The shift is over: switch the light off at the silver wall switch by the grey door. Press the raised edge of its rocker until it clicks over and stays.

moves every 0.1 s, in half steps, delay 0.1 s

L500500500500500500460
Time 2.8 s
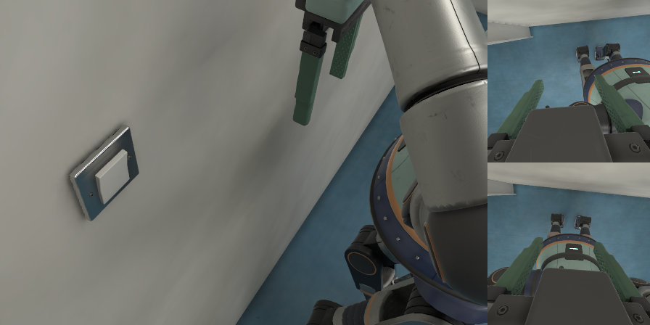C551 R546592405499600500554500584080e602555443 L527597352499600500554501584080e544567289

L489502494503498506460
L474506484508496515460
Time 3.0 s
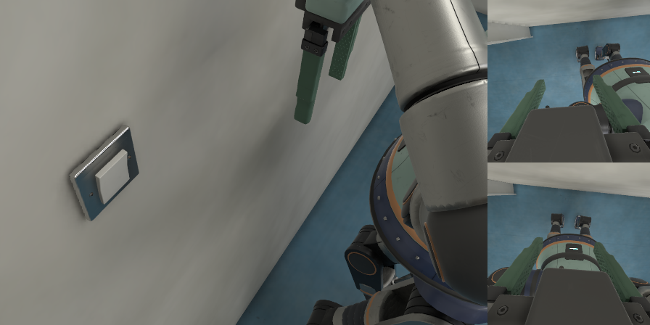C551 R546592405499600500554500584080e602555443 L526597352499600500554501584070e544567289

L460510472511496522460
L450512467513494527460
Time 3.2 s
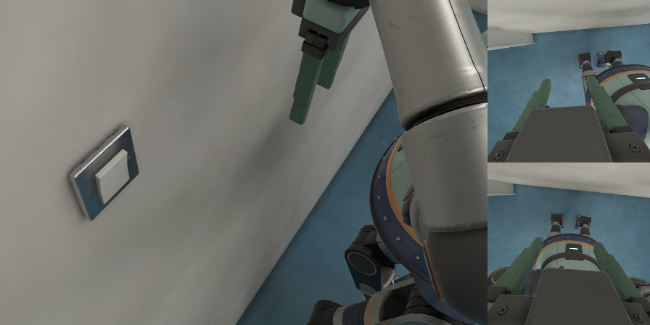C551 R546591405499600500554500584080e602555443 L523598350492600504552501585052e544569287

L445512464515492531460
L445510464516492533461
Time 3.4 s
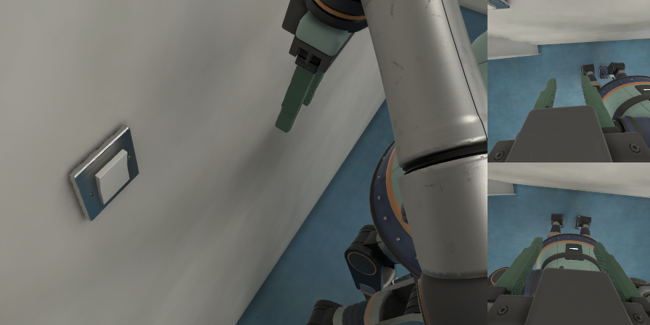C551 R546591404499600500554500584080e602555443 L517600346481598509550502586034e543575282

L446510465515492531500e504562454
L445510464515492531500e505564457
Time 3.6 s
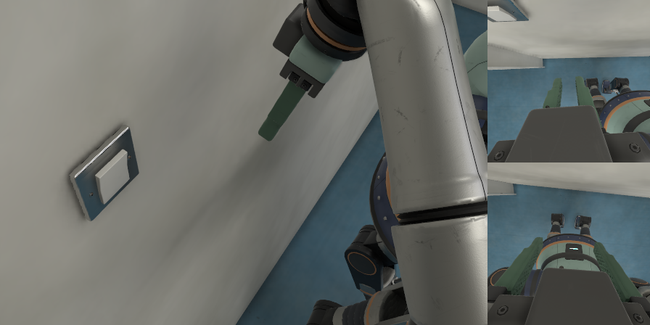C551 R546592404499600500554500584080e602556443 L510601341466593515547502588012e542585274

L445508462514492533500e500572462
L445510462514494533500e490582468
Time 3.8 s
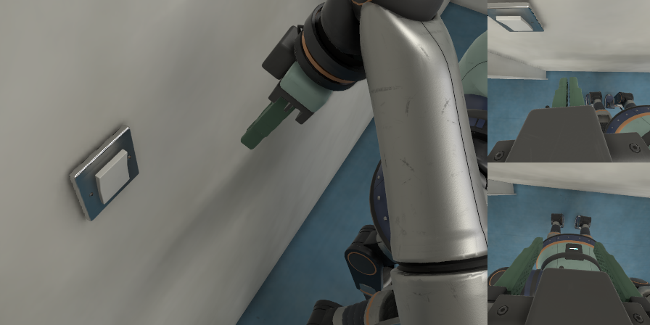C551 R546591404499600500554500584080e602555443 L505602338458589519545502590000e543589272

L453508468513494527500e485578476
L465506477509494521500e481562490
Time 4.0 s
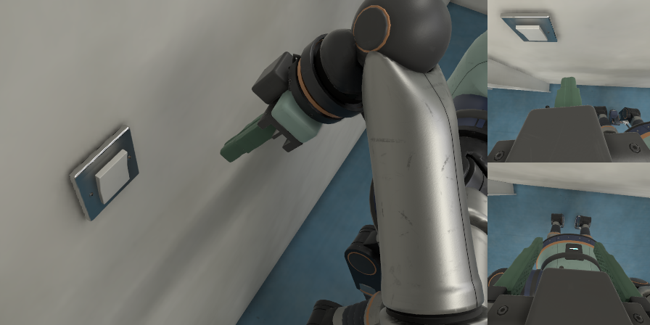C551 R546591404499600500554500584080e602555443 L499603334448582523543502590000e541598268

L472504481507494517500e471558498
L475504480506496514500e441572514
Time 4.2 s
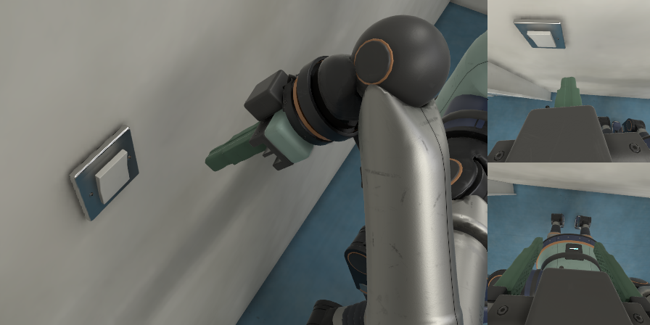C551 R546592405499600500554500584080e602556443 L495603331440576525540502592000e537609267

L478502486504498514500e445556518
L480500491502498513500e503520495
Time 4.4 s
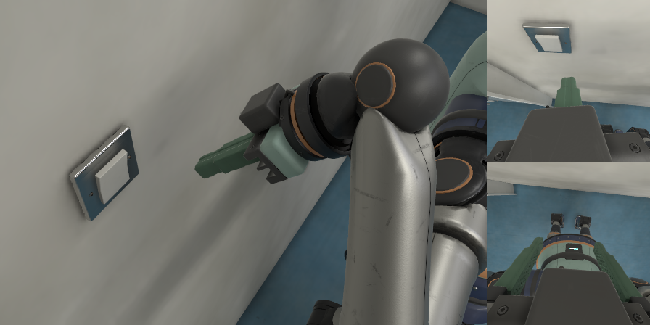C551 R546592404499600500554500584080e602556443 L493604330436572526539502592000e530616269

L484502487503496511500e546506472
L488504484506496510500e559506470
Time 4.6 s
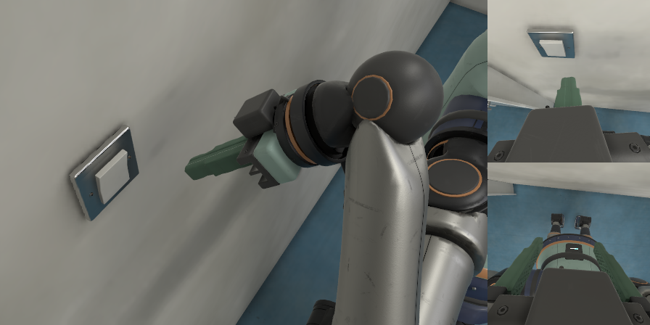C551 R546592405499600500554500584080e602556443 L491604329433570526538503592000e532616268

L485504485507498508500
L482504486505498507500
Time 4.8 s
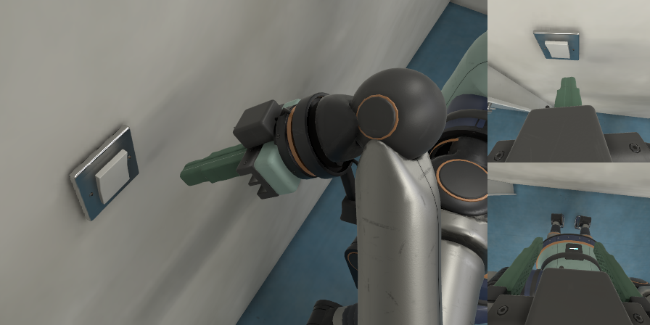C551 R546591404499600500554500584080e602555443 L489604327430566527537501593000e542617264

L483502489504498509500
L482502486505498512500
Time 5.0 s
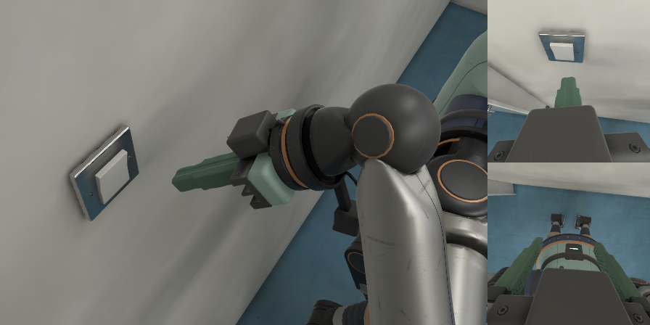C551 R546592405499600500554500584080e602555443 L487604326428564528536501593000e546617262

L480502483506496514500
L484502487506498510500
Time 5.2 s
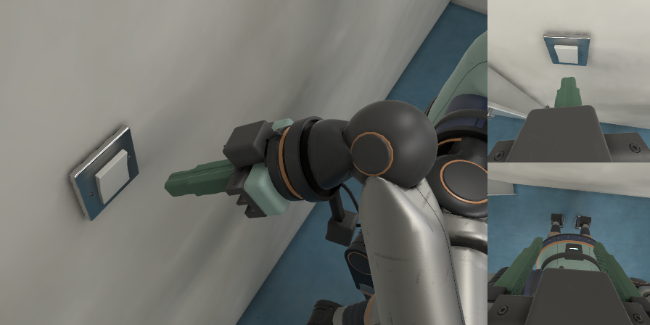C551 R546592405499600500554500584080e602555443 L486605324425560528536500593000e549618261

L494502494503500504500
L498500499
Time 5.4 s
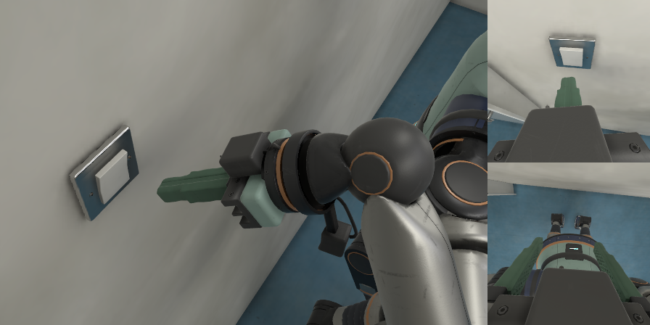C551 R546591404499600500554500584080e602555443 L484605323424558529535500594000e553619260

hold
L497500501
L484506505
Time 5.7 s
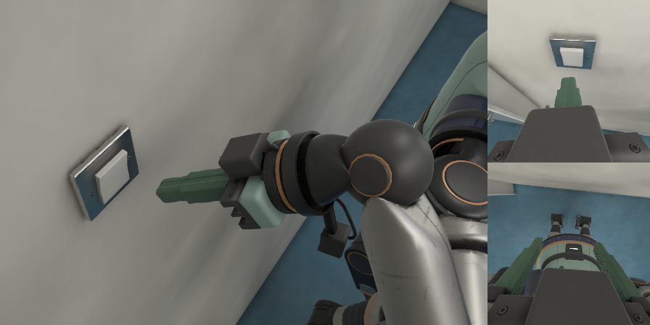C551 R546592404499600500554500584080e602555443 L484605323423558529535500594000e553619260

L464512513
L454514519
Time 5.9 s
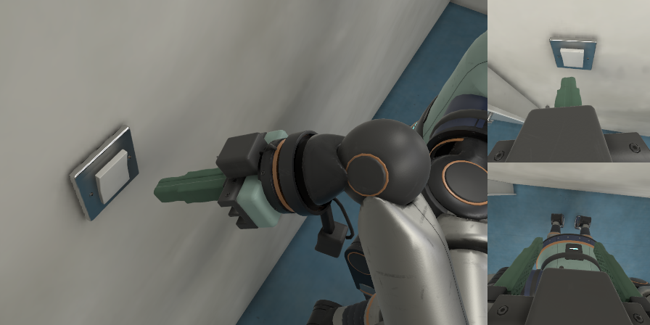C551 R546591404499600500554500584080e602555443 L483605324423557529535500594000e553619260

L455510521
L464506517
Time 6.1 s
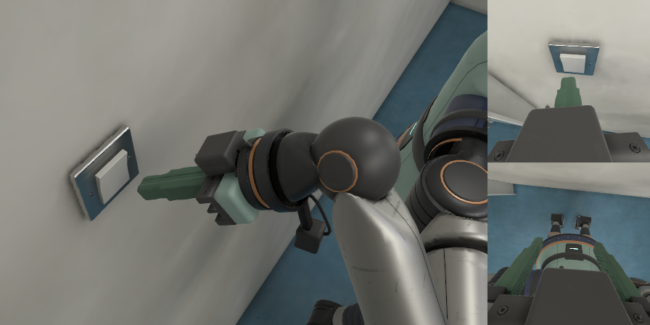C551 R546592404499600500554500584080e602555443 L478607326424558529535500594000e550618261

L474502515
L479500514
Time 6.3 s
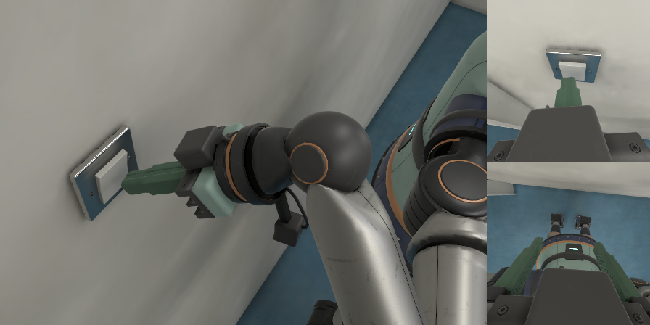C551 R546592405499600500554500584080e602555443 L473607328424558529535500594000e545617262

L483500511
L484500509
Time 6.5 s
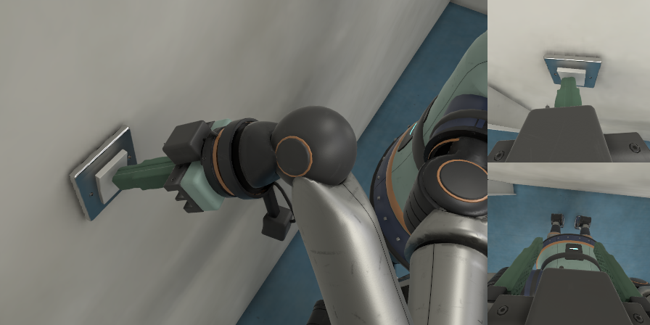C551 R546591404499600500554500584080e602555443 L471607329424558529535500594000e543617263

L481500510
L484502509
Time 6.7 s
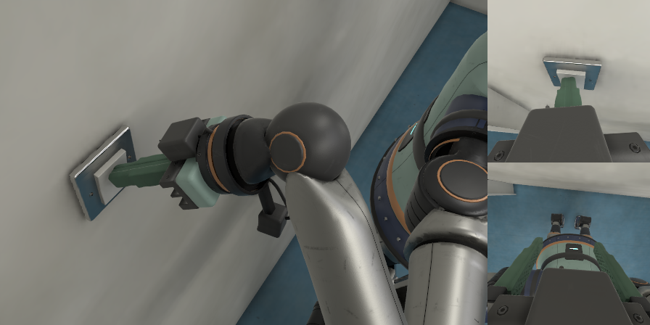C551 R547591404499600500554500584080e602555443 L470607330424558529535500594000e542617264

hold
hold
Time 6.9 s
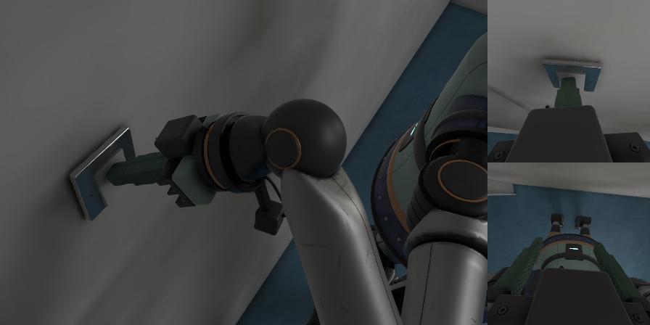C551 R547591404499600501554500584080e602555443 L470607330424558529535500594000e540617264

L502502496
L521502486501500503540
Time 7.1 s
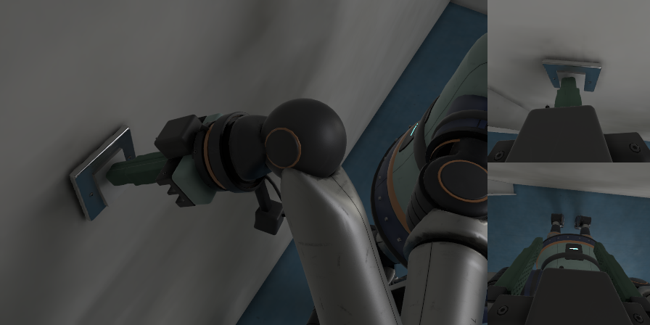C551 R547591404499600500554500584080e602555443 L470607330424558529535500594000e542617264

L545500472500498500540e553508481
L561496462500500500540e565514480
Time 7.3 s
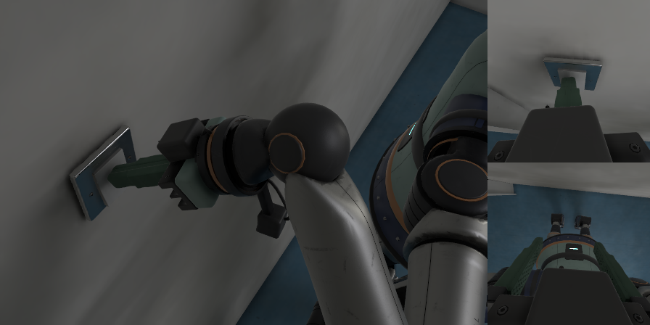C551 R546592405499600500554500584080e602555443 L471608329424558529535500594000e544617263

L562498460500500500540e567516484
L558500463500500500540e567524486
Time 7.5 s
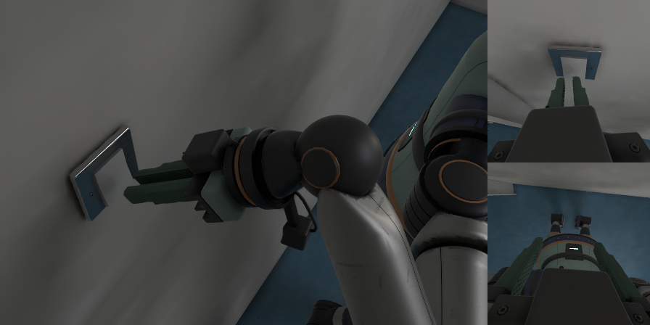C551 R547591404499600500554500584080e602556443 L478607325423558528535500594016e551618261

L547500471500500500540
L535500476500500500540
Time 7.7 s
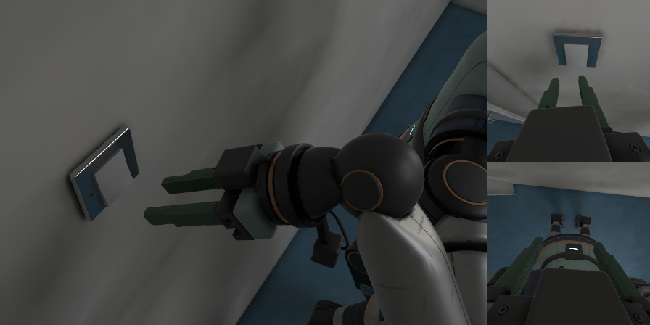C551 R546592404499600500554500584080e602555443 L484607321423557528535500594034e558621259

L520500488500500500536
hold
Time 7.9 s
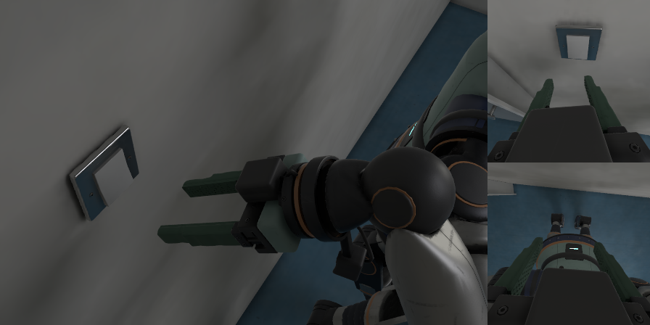C551 R546591404499600500554500584080e602555443 L488607318423557528535500594052e563623259

hold
L498500499
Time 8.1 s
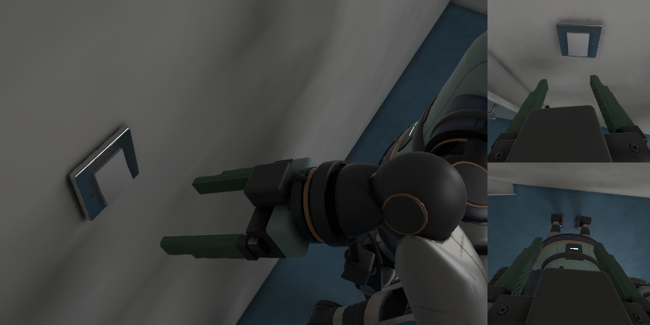C551 R546591404499600500554500584080e602555443 L489607318423557528535500594070e564623259

hold
hold
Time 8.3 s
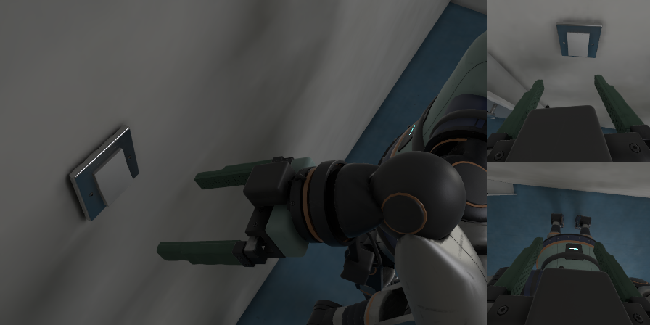C551 R546592404499600500554500584080e602555443 L489607318423557528535500594079e564623259

hold
hold
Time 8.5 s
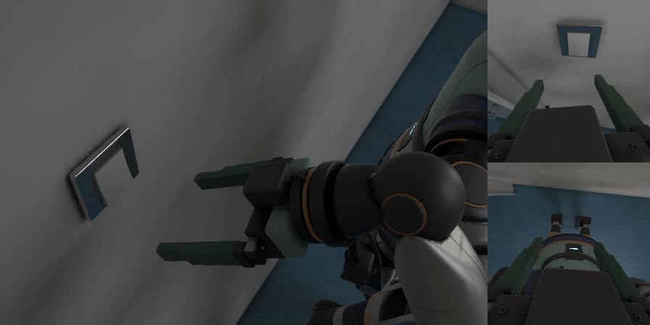C551 R546592404499600500554500584080e602555443 L489607318423557528535500594079e564623259

hold
hold
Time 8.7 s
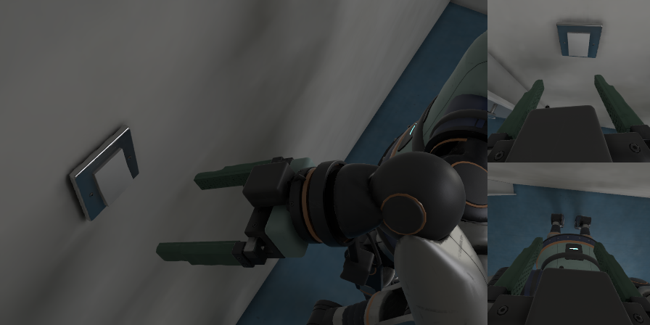C551 R546592404499600500554500584080e602555443 L489607318423557528535500594079e564623259

hold
hold
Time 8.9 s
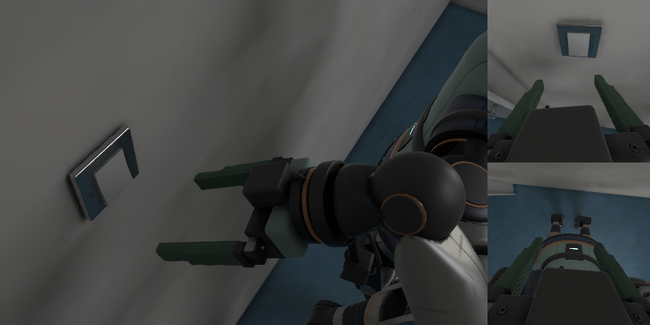C551 R546592404499600500554500584080e602555443 L489607318423557528535500594079e564623259

hold
hold
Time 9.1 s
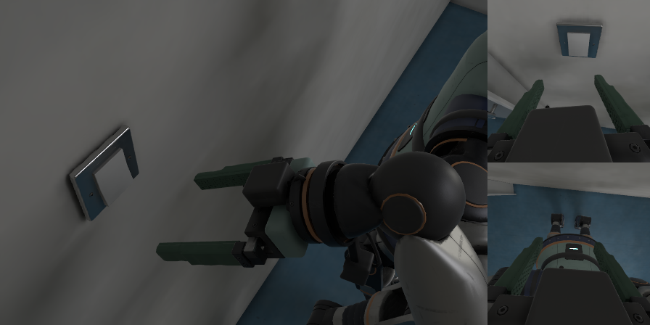C551 R546592404499600500554500584080e602555443 L489607318423557528535500594079e564623259

done
